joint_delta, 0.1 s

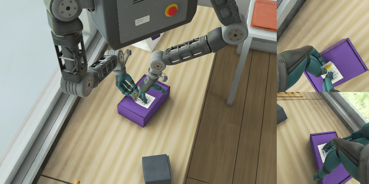R joints -27 26 -52 98 1 -49 -16, 46 -86 107, -18 -36 -92, 27 88 -39, 89, tips 15 -6 124, 21 99 125, 5 96 125, -13 100 121. L joints -12 8 -46 80 15 -70 73, 127 -20 105, -69 -42 -59, -50 -31 81, 9, tips 15 -34 124, 21 -58 125, 4 -58 126, -13 -55 121. Torso joints 714. Base. Camera -853 432 1455, 56 -27 -78, -46 -89 -2

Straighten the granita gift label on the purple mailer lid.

R505490502488492492503507t500500500i499508498m498514499r499504499 L500502501503501498500509t500502500i500494500m501492499r500493500
